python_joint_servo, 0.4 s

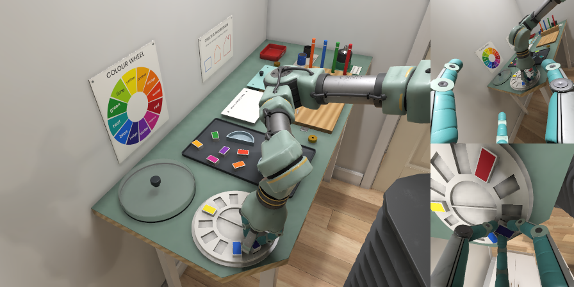R joints 70 40 -84 127 -156 114 107, 426 -156 834, 21 -1 -98, -49 87 -11, 20, tips 0 -17 145, 16 9 145, -16 9 146. L joints 22 40 -7 125 -92 68 -147, 425 108 1050, 23 -97 -7, -97 -22 -4, 142, tips 0 82 147, 71 -41 147, -71 -41 147. Torso joints 328. Base. Camera 476 229 1460, 4 -75 -66, -100 0 -6
right.servo_j([1.230, 0.703, -1.459, 2.223, -2.721, 1.991, 1.875])
right.gripper.move(0.020)
right.move_thumb(0.000, -0.017, 0.145)
right.move_index(0.016, 0.009, 0.145)
right.move_middle(-0.016, 0.009, 0.146)
left.servo_j([0.385, 0.691, -0.127, 2.182, -1.605, 1.195, -2.561])
left.gripper.move(0.142)
left.move_thumb(0.000, 0.082, 0.147)
left.move_index(0.071, -0.041, 0.147)
left.move_middle(-0.071, -0.041, 0.147)
torso.move(0.328)
base.move(0.000, 0.000, 0.000)

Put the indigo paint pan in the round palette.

right.servo_j([1.231, 0.687, -1.422, 2.088, -2.539, 1.977, 1.771])
right.gripper.move(0.005)
right.move_thumb(0.000, -0.011, 0.143)
right.move_index(0.006, 0.006, 0.141)
right.move_middle(-0.005, 0.005, 0.141)
